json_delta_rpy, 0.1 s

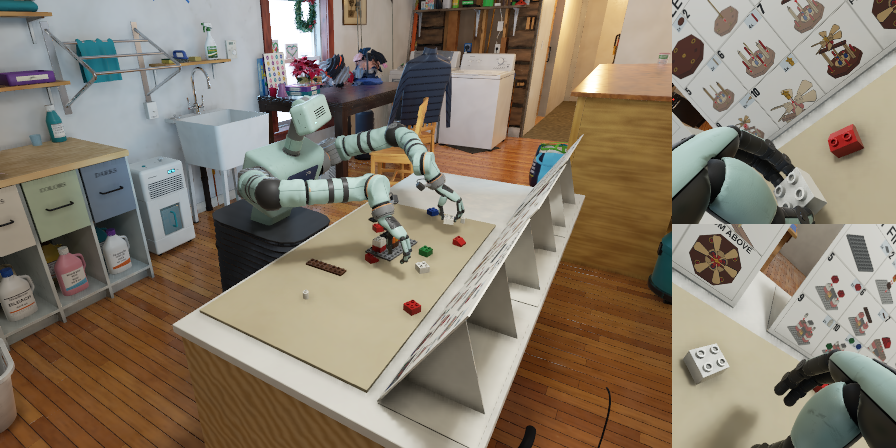R 704 -241 874, -1 0 -100, 92 -39 -1, 46, tips 12 10 104, 20 69 105, 5 69 106. L 733 89 873, 0 0 -100, -96 -28 0, 25, tips 13 -20 104, 20 -58 105, 4 -58 105. Base. Camera 1170 -1211 1459, -52 75 -41, 83 56 -2

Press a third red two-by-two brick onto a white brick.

{"right": {"position": {"x": 2.6, "y": -2.5, "z": -0.1}, "rotation": {"roll": 0.2, "pitch": 0.0, "yaw": -0.4}}, "left": {"grip": 0.13}}
